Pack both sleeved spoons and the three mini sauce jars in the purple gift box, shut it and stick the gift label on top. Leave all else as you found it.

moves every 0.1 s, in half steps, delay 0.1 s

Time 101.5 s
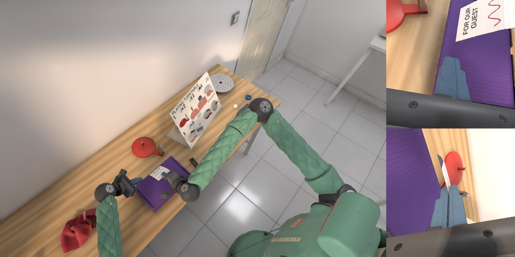C556 R470767361439553559462415537000e588702417 L442777360553564555572500430000e463734213

R506556490 L507498504
R513548487 L533506516
R516542486 L562514532
R517538487 L583522545
R516534489 L584526546e494506536
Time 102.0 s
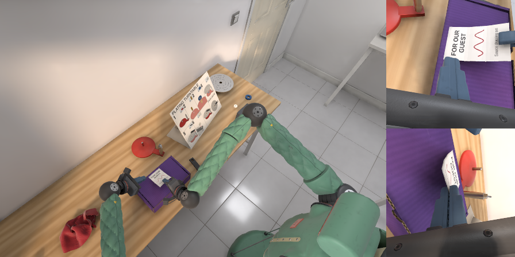C556 R471783359439553559462415537000e583711416 L449780364554564555572500430000e462735215

R510522492 L565530536
R505506496 L538532519
L517532506
L507528500
R503496499 L503516499
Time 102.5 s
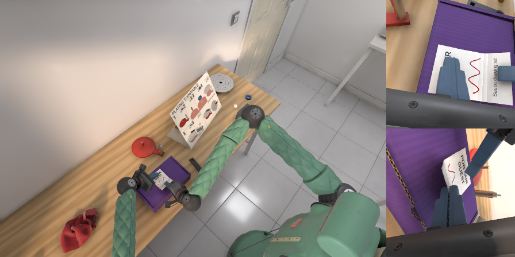C556 R473788357439553559462415537000e582713416 L461788371553564555572500430000e461736218

hold
L502510501
R503498499500500500500
R503498499500500500512
L503506499
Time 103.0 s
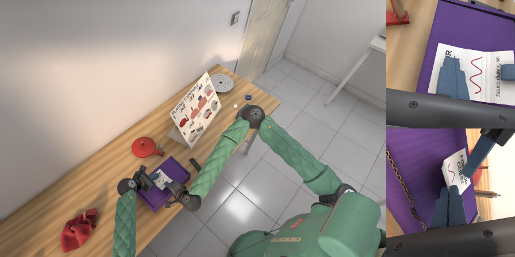C556 R473788357439553559462415537000e582713416 L461789371554563556572501430000e461737218

R506496499 L503504499
R516492486e494498494
R533488474499502502500e494494491
R555476462494506506500
R574466457486512510500
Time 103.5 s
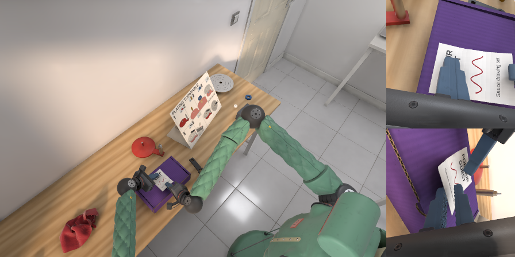C556 R477787354439553559463415538012e582711416 L461789371554564555572500430000e461737218

R592454459478518517500
R603448464472524522500 L503502502
R606446468469526523500e523504524 L504494500
R600446466471526524500e522468509 L509486494
R584452472476522520500e521448497 L525482476
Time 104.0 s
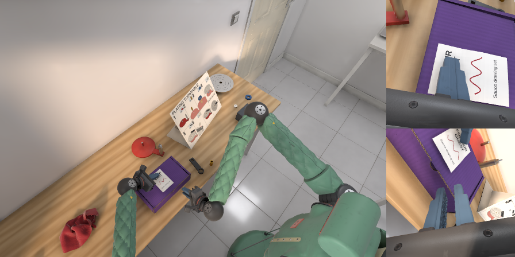C556 R501775344440556557485422561012e588709421 L461789371554564555572500430000e461737218

R565462475481516514500e519438488 L543488458
R536480487490510508500e511460490 L536502466
Re503486495 L521514482
R502500504498502499500 L508516498
L502510501
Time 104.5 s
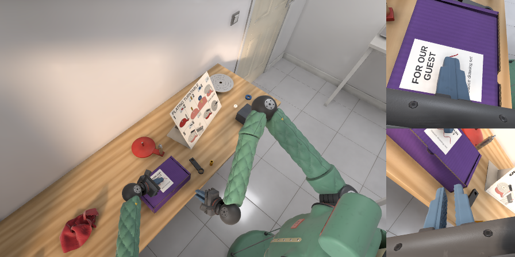C556 R512769340441557557499429570012e592699419 L468790364553564555572500430000e463737211

L502504501
L504502498
L504494498
L509486494
L528482478
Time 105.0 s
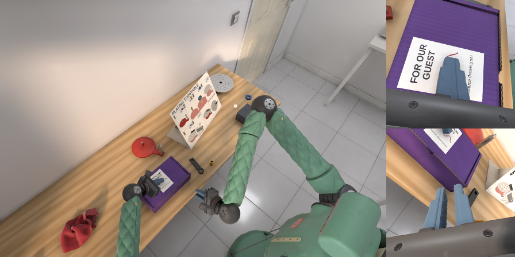C556 R512769340441557557499429570012e592699419 L468790364554564555572500430000e463737211

L543488461e508498465
L536502466
L521512482
L508514495
L504510500
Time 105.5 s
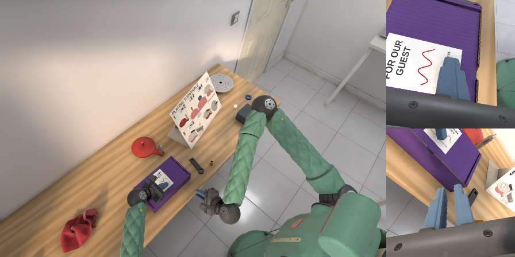C556 R512769340441557557499429570012e592699419 L474790358553564555572500430000e464737204

hold
hold
L502504501
hold
R503498499500500500540 L503500499497498501530
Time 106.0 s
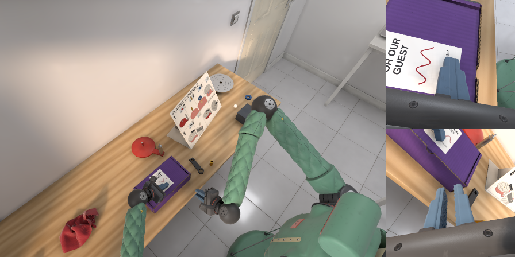C556 R512769340441557557499429570012e592699419 L474790357554564555572500430000e464737203

R503498499500500500540 L500480496
R503496499500500500540 L497458486500496500500
R504496500499500502540 L483438459503486499500
R506496499499500502522 L471434427504474498500e530496408
L460436406507468497500e541504391
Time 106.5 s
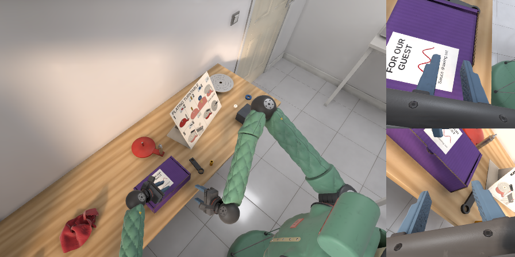C556 R512769340441558557499429571070e592699419 L471782351550563560577500436030e469736191

L457440404507468497500e545514391
R502498501 L455442403505468496500e549518396
L457444411505468496500
L465452424504474498500
L476466445503482499500
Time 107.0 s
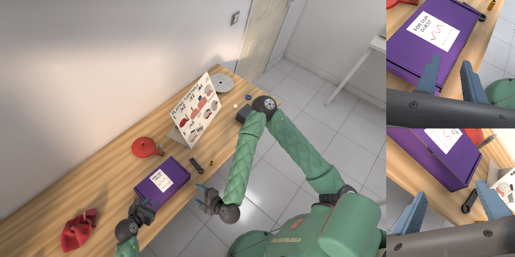C556 R512769340441557557499429571070e592699419 L460767327531558575592500461030e482740164

L488480471501490498500
hold
L503498502500500500500
hold
L504496498
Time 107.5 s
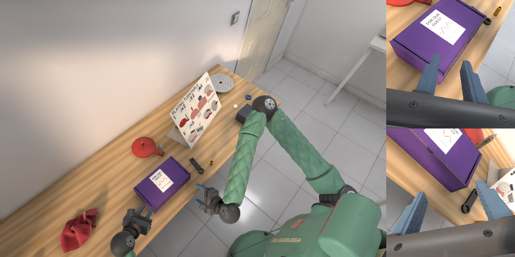C556 R512769340441558557499429571070e592699419 L457764321527557577594500467030e484741160

hold
R504496498 L504494498
R504496498 L506494499
hold
R504496500
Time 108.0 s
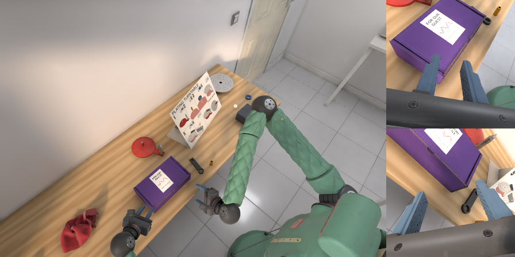C556 R512769340441557557499429571070e592699419 L457764321527557577594500467030e485742160

hold
hold
hold
L503496499
hold
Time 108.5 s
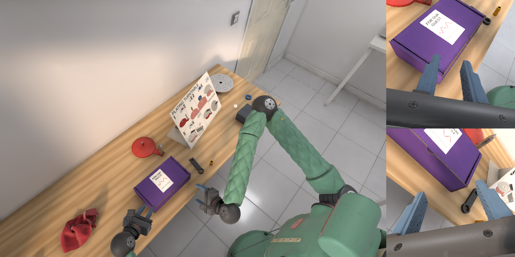C556 R513769340441557557499429571070e592699419 L457764321527557577594500467030e485742160

hold
hold
hold
hold
hold
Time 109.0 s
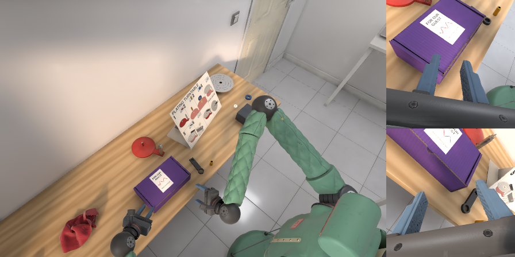C556 R513769340441557557499429571070e592699419 L457763321527557577594500467030e485742160

done
